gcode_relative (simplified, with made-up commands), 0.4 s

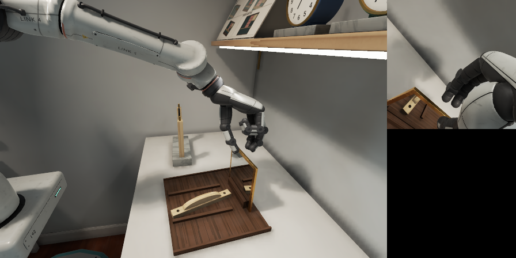R 796 -32 1003, 6 -28 -96, 100 0 6, 27, tips 22 42 177, 33 90 178, 9 92 178, -14 57 94, -30 55 85. Base. Camera 539 -476 1291, 20 88 -42, 97 -23 -2

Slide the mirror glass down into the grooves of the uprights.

G91 G1 X-0.8 Y1.2 Z-26.5 A0.0 B0.0 C0.0 S13.7
M100 (thumb) -0.8 4.0 0.0
M100 (index) 0.0 -3.2 0.1
M100 (middle) 0.0 -5.4 0.1
